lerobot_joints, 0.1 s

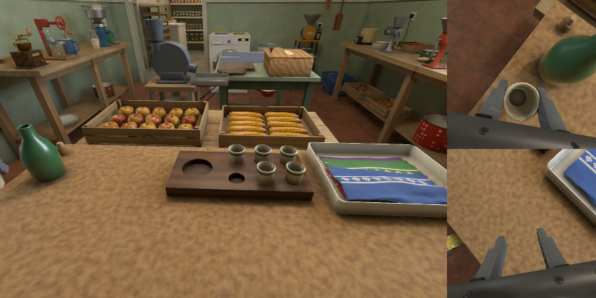R joints 92 78 -73 117 113 -86 -31, 376 -265 934, 12 40 -91, 95 -30 0, 46. L joints 76 108 -76 102 77 -64 35, 350 622 866, 40 30 -87, 60 -80 0, 42. Torso joints 273. Base. Head 15 33. Camera 126 23 1166, 81 22 -54, 26 -97 0
{"right_j1.pos": 92.1, "right_j2.pos": 78.5, "right_j3.pos": -72.6, "right_j4.pos": 117.0, "right_j5.pos": 112.7, "right_j6.pos": -86.0, "right_j7.pos": -31.0, "right_grip.pos": 42, "left_j1.pos": 75.8, "left_j2.pos": 107.7, "left_j3.pos": -76.2, "left_j4.pos": 101.7, "left_j5.pos": 77.3, "left_j6.pos": -64.1, "left_j7.pos": 35.0, "left_grip.pos": 39, "t1.pos": 272.6, "forward.pos": 0.0, "left.pos": 0.0, "turn_left.pos": 0.0, "pan.pos": 15.1, "tilt.pos": 33.0}

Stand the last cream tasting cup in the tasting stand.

{"right_j1.pos": 92.1, "right_j2.pos": 78.5, "right_j3.pos": -72.6, "right_j4.pos": 117.0, "right_j5.pos": 112.7, "right_j6.pos": -86.0, "right_j7.pos": -31.0, "right_grip.pos": 42, "left_j1.pos": 77.8, "left_j2.pos": 107.9, "left_j3.pos": -75.4, "left_j4.pos": 106.5, "left_j5.pos": 77.1, "left_j6.pos": -66.8, "left_j7.pos": 35.9, "left_grip.pos": 35, "t1.pos": 272.6, "forward.pos": -0.1, "left.pos": 0.0, "turn_left.pos": 0.0, "pan.pos": 15.0, "tilt.pos": 33.0}
